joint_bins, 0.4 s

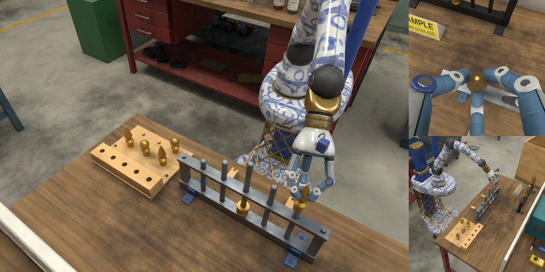R joints -23 22 -3 102 -7 14 129, 642 206 234, 64 19 -74, -10 -94 -33, 21, tips 0 -17 146, 15 9 146, -17 10 146. Torso joints 485. Base. Camera 1081 213 777, -61 -38 -69, -53 85 0

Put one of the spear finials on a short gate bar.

124 129 125 130 127 127 130 10 128 128 128 128 128 128 128 128 128 128 128 128 128
